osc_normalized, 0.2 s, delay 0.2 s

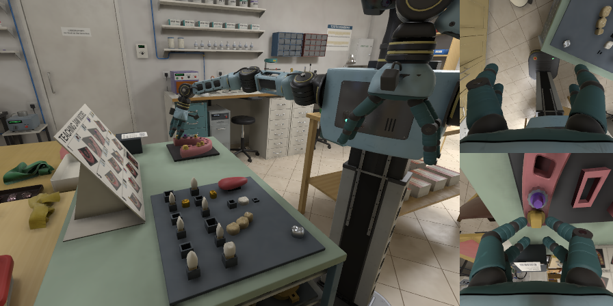R 289 -795 69, 31 -14 -94, 42 91 0, 26, tips 18 -21 131, 19 21 131, -19 19 130, -19 -18 130. L 398 105 280, 0 0 -100, 0 -100 0, 112, tips 19 66 131, 19 -66 131, -19 -66 131, -19 66 131. Base. Camera 868 197 418, -64 -67 -37, -72 69 0

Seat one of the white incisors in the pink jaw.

[0.053, 0.087, 0.123, 0.000, 0.000, 0.000, 0.53, 0.000, 0.000, 0.000, 0.000, 0.000, 0.000, 0.000, 0.000, 0.000, 0.000, 0.000, 0.000, 0.000, 0.000, 0.000, 0.000, 0.000, 0.000, -1.00, 0.000, 0.000, 0.000, 0.000, 0.000, 0.000, 0.000, 0.000, 0.000, 0.000, 0.000, 0.000, 0.000, 0.000, 0.000]
